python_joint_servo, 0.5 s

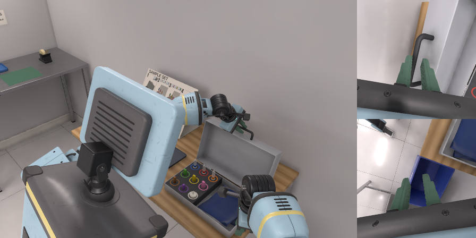R joints 149 51 -117 117 -61 77 108, 411 -215 235, -1 16 -99, 77 63 9, 24. L joints 125 6 -102 41 -90 58 -50, 771 84 287, 65 -12 -75, -76 -8 -64, 17. Torso joints 462. Base. Camera -94 -525 1022, 53 64 -56, 77 -64 0
right.servo_j([2.604, 0.893, -2.040, 2.036, -1.064, 1.348, 1.886])
right.gripper.move(0.024)
left.servo_j([2.184, 0.103, -1.777, 0.712, -1.576, 1.008, -0.864])
left.gripper.move(0.017)
torso.move(0.462)
base.move(0.000, 0.000, 0.000)

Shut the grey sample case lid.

right.servo_j([2.602, 0.893, -2.040, 2.034, -1.065, 1.347, 1.884])
left.servo_j([2.333, 0.320, -1.856, 1.333, -1.747, 1.029, -0.412])
